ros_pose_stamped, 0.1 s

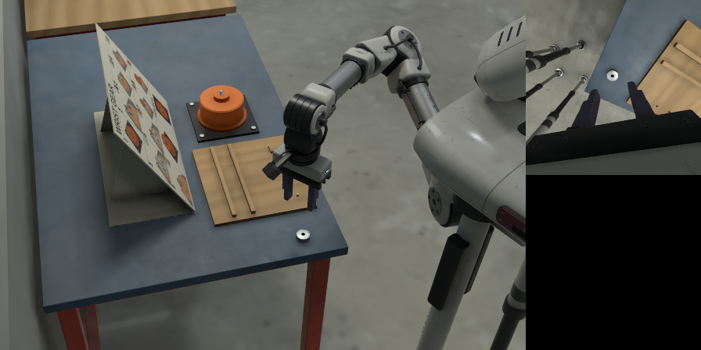R 463 228 131, 0 -1 -100, 95 31 -1, 46. Base. Camera -327 974 1208, 57 -46 -68, -62 -78 2
pose: {position: {x: 0.4635, y: 0.2278, z: 0.1305}, orientation: {x: 0.588, y: 0.809, z: -0.007, w: 0.003}}
gripper: {position: 0.0460}
base: {forward: 0.0000, left: 0.0000, turn_left: 0.000}

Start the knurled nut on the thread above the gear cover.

pose: {position: {x: 0.4632, y: 0.2280, z: 0.1306}, orientation: {x: 0.588, y: 0.809, z: -0.007, w: 0.003}}
base: {forward: -0.0005, left: -0.0155, turn_left: 0.006}
